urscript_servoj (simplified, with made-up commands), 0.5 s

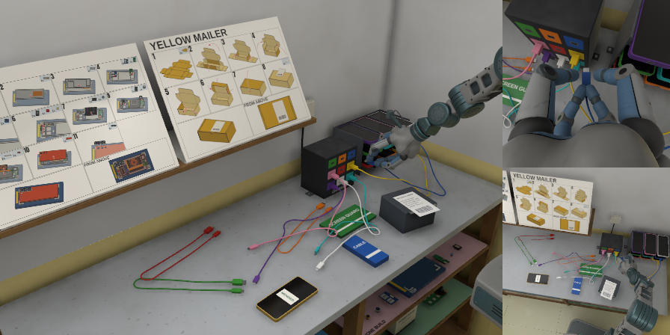R joints 26 -17 24 119 -25 1 105, 698 -10 117, 59 33 -74, -11 -87 -48, 20, tips 0 -30 158, 30 0 158, 0 9 156, -9 0 156. Torso joints 579. Base. Camera -368 1014 854, 78 -41 -47, -47 -88 -1
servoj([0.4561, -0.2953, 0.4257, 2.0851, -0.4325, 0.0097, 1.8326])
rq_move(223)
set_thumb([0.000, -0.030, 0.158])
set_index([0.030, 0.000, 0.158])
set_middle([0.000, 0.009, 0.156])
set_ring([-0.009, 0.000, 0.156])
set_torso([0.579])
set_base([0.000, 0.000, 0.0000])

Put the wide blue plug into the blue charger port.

servoj([0.2159, -0.2807, 0.2141, 2.2281, -0.1085, -0.0121, 2.2335])
rq_move(247)
set_thumb([0.000, -0.031, 0.158])
set_index([0.031, 0.000, 0.158])
set_middle([-0.001, 0.002, 0.152])
set_ring([-0.003, 0.001, 0.152])
set_base([0.000, 0.000, -0.0002])
